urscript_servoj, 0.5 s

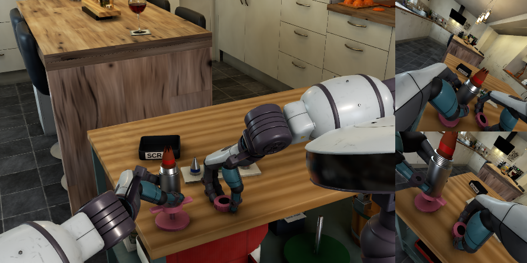R joints 143 42 -103 122 -116 68 -108, 698 -32 20, 0 0 -100, 96 27 0, 42, tips 22 23 153, 31 86 155, 6 85 154. L joints 113 70 -79 133 38 -35 124, 695 107 84, 22 -86 -47, -97 -25 0, 39, tips 21 -26 153, 30 -85 155, 5 -85 154. Torso joints 272. Camera -120 368 647, 83 -34 -44, -39 -92 -3
servoj([2.4933, 0.7288, -1.7977, 2.1282, -2.0227, 1.1789, -1.8810]) # right
rq_move(166) # right
set_thumb([0.022, 0.023, 0.153]) # right
set_index([0.031, 0.086, 0.155]) # right
set_middle([0.006, 0.085, 0.154]) # right
servoj([1.9716, 1.2247, -1.3830, 2.3148, 0.6710, -0.6177, 2.1704]) # left
rq_move(172) # left
set_thumb([0.021, -0.026, 0.153]) # left
set_index([0.030, -0.085, 0.155]) # left
set_middle([0.005, -0.085, 0.154]) # left
set_torso([0.272])

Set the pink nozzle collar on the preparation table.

servoj([2.4936, 0.7291, -1.7938, 2.1274, -2.0194, 1.1812, -1.8841]) # right
rq_move(198) # right
set_thumb([0.022, 0.040, 0.150]) # right
set_index([0.030, 0.076, 0.152]) # right
set_middle([0.006, 0.078, 0.152]) # right
servoj([1.9715, 1.2249, -1.3829, 2.3145, 0.6720, -0.6168, 2.1710]) # left
rq_move(204) # left
set_thumb([0.024, -0.058, 0.144]) # left
set_index([0.030, -0.065, 0.149]) # left
set_middle([0.005, -0.074, 0.150]) # left
